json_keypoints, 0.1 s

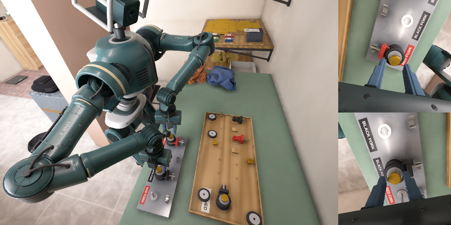R 263 -303 89, 0 0 -100, 100 4 0, 35. L 253 -124 113, 0 0 -100, -98 -19 0, 35. Base. Camera 451 -583 703, -28 67 -68, 94 32 -7
{"right": {"points": [263.6, -303.2, 208.6, 235.5, -304.0, 88.7, 290.9, -302.0, 88.5]}, "left": {"points": [253.3, -123.7, 232.8, 226.4, -128.7, 112.8, 280.0, -118.6, 112.8]}, "base": [0.0, 0.0, 0.000]}

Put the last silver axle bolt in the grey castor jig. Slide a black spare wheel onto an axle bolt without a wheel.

{"right": {"points": [263.9, -303.6, 228.3, 235.8, -304.3, 108.3, 291.3, -302.5, 108.2]}, "left": {"points": [253.2, -123.6, 232.8, 226.3, -128.7, 112.9, 279.9, -118.5, 112.8]}}
